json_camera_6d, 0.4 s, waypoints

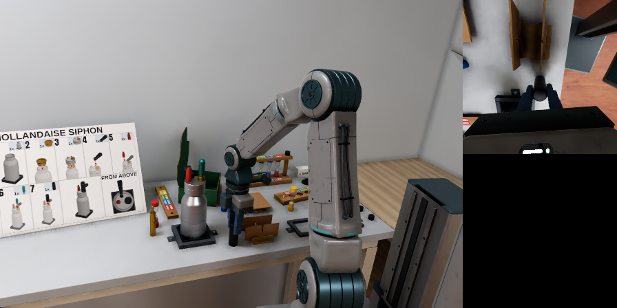R 9 213 1144, -7 92 38, 45 37 -81, 27. Base. Camera 689, 7 -92 -38
{"arm": {"position": [0.009, 0.213, 1.144], "rotation": [0.888, -0.117, 0.445, 0.455, 0.368, -0.811], "gripper": 0.027}, "base": [0.000, 0.000, 0.000]}

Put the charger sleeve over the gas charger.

{"arm": {"position": [0.013, 0.164, 1.123], "rotation": [0.952, -0.052, 0.301, 0.298, 0.382, -0.875], "gripper": 0.020}, "base": [0.000, 0.000, 0.000]}
